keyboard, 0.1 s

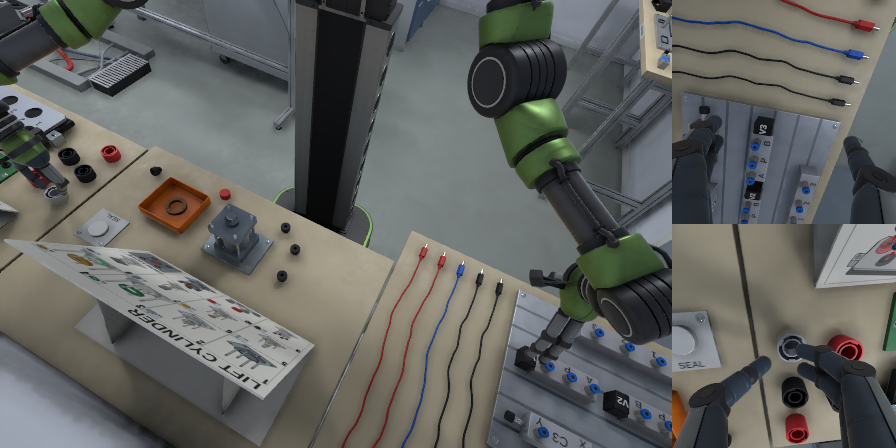R -566 671 520, -5 100 2, -90 -6 44, 27, tips 0 -23 146, 12 21 147, -12 21 147. L 434 586 224, 0 100 0, 36 0 93, 126, tips 0 75 145, 12 -74 147, -12 -74 147. Base. Camera 726, 9 82 56, 99 -10 0

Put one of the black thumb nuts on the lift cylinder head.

-
